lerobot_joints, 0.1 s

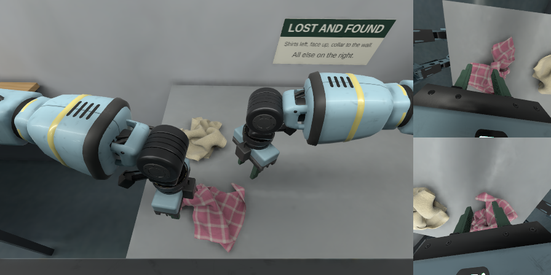R joints 109 31 -105 108 87 -76 -44, 436 -116 134, 0 0 -100, -86 -51 0, 44. L joints 108 25 -104 124 82 -78 1, 331 69 134, 0 0 -100, 99 -16 0, 44. Torso joints 474. Base. Head 0 49. Camera 146 0 591, 66 0 -75, 0 -100 0
{"right_j1.pos": 109.4, "right_j2.pos": 31.0, "right_j3.pos": -105.0, "right_j4.pos": 107.7, "right_j5.pos": 87.2, "right_j6.pos": -76.3, "right_j7.pos": -43.9, "right_grip.pos": 40, "left_j1.pos": 108.1, "left_j2.pos": 25.5, "left_j3.pos": -104.5, "left_j4.pos": 124.4, "left_j5.pos": 82.3, "left_j6.pos": -78.2, "left_j7.pos": 0.5, "left_grip.pos": 40, "t1.pos": 473.7, "forward.pos": 0.0, "left.pos": 0.0, "turn_left.pos": 0.0, "pan.pos": 0.0, "tilt.pos": 48.7}

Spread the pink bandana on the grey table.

{"right_j1.pos": 108.7, "right_j2.pos": 30.1, "right_j3.pos": -105.2, "right_j4.pos": 107.1, "right_j5.pos": 86.3, "right_j6.pos": -75.7, "right_j7.pos": -47.5, "right_grip.pos": 40, "left_j1.pos": 107.3, "left_j2.pos": 23.6, "left_j3.pos": -105.2, "left_j4.pos": 124.2, "left_j5.pos": 81.1, "left_j6.pos": -77.7, "left_j7.pos": -5.9, "left_grip.pos": 40, "t1.pos": 473.8, "forward.pos": 0.0, "left.pos": 0.2, "turn_left.pos": 0.0, "pan.pos": 0.1, "tilt.pos": 48.7}
